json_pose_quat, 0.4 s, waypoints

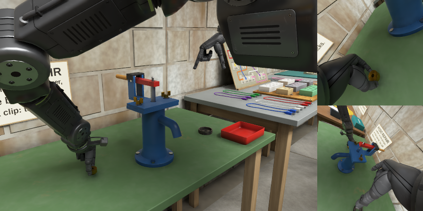R 431 -154 312, 0 0 -100, 65 76 0, 60, tips 12 -10 103, 13 88 104, 5 36 62, -8 34 55, -18 33 50. L 501 274 19, 1 0 -100, -87 49 0, 14, tips 13 -20 104, 14 -55 105, 6 -37 54, -9 -34 49, -18 -34 44. Base. Camera -193 462 414, 81 -52 -27, -55 -84 -2
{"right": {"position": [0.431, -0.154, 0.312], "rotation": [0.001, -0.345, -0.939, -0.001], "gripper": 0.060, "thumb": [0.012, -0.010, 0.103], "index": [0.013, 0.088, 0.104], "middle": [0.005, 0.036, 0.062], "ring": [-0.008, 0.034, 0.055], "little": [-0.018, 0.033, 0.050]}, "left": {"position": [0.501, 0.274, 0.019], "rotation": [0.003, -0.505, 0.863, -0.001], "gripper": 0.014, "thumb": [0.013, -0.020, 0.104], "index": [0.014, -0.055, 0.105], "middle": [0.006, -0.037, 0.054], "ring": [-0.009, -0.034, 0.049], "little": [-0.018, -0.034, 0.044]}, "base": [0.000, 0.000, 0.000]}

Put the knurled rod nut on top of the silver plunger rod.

{"right": {"thumb": [0.012, -0.011, 0.104], "index": [0.013, 0.089, 0.104], "middle": [0.006, 0.037, 0.063], "little": [-0.018, 0.033, 0.049]}, "left": {"position": [0.501, 0.275, 0.104], "gripper": 0.001, "thumb": [0.014, -0.035, 0.100], "index": [0.016, -0.040, 0.100], "middle": [0.006, -0.038, 0.053], "little": [-0.018, -0.035, 0.043]}}
